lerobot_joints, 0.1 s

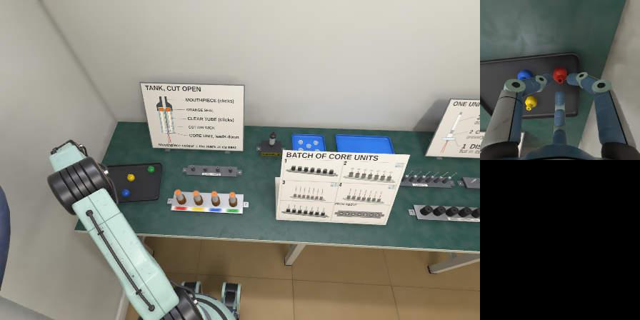R joints -43 44 77 -9 53 -11, 414 411 50, 0 -1 -100, 51 86 -1, 27, tips 0 -22 146, 19 11 147, -19 11 147. Torso joints 218. Base. Camera -42 -171 996, 54 3 -84, 3 -100 -2
{"j1.pos": -43.1, "j2.pos": 44.0, "j3.pos": 76.9, "j4.pos": -8.8, "j5.pos": 52.6, "j6.pos": -11.1, "grip.pos": 19, "thumb_x.pos": 0.0, "thumb_y.pos": -21.8, "thumb_z.pos": 146.2, "index_x.pos": 18.7, "index_y.pos": 10.7, "index_z.pos": 146.7, "middle_x.pos": -19.1, "middle_y.pos": 10.7, "middle_z.pos": 146.8, "t1.pos": 217.9, "forward.pos": 0.0, "left.pos": 0.0, "turn_left.pos": 0.0}

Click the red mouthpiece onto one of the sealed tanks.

{"j1.pos": -43.0, "j2.pos": 44.8, "j3.pos": 76.9, "j4.pos": -8.9, "j5.pos": 51.7, "j6.pos": -11.0, "grip.pos": 20, "thumb_x.pos": 0.0, "thumb_y.pos": -21.7, "thumb_z.pos": 146.3, "index_x.pos": 19.5, "index_y.pos": 10.5, "index_z.pos": 146.7, "middle_x.pos": -19.4, "middle_y.pos": 10.8, "middle_z.pos": 146.9, "t1.pos": 217.9, "forward.pos": 0.0, "left.pos": 0.1, "turn_left.pos": 0.0}
